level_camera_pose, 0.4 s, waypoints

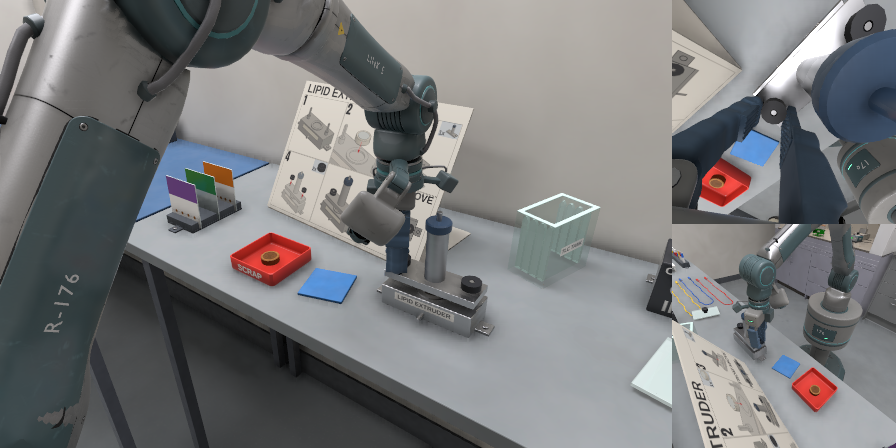R 80 399 604, 0 100 -1, -14 -1 -99, 28. Camera 473, -2 47 88, 100 4 0
R520600401500600499486499401028

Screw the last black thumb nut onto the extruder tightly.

R519600405500600500413500450017
